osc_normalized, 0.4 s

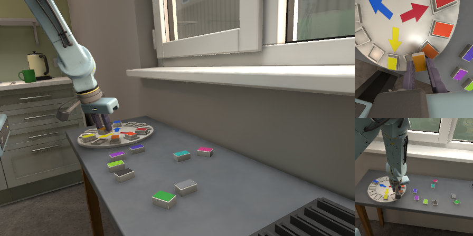R 446 -193 62, 21 14 -97, 56 -83 0, 23. Camera 299 -921 245, 48 85 -24, 86 -51 -7

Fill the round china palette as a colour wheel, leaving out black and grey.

[-0.103, 0.062, -0.033, 0.003, 0.008, 0.184, 0.47]
